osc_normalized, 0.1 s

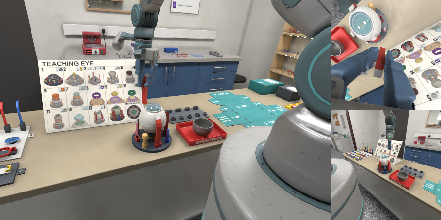R 626 104 214, -1 3 -100, 77 63 1, 19. Base. Camera -77 342 481, 79 -40 -46, -41 -91 8

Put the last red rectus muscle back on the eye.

[-0.061, 0.091, -0.017, -0.003, -0.002, -0.121, 0.80, 0.000, 0.000, 0.000]
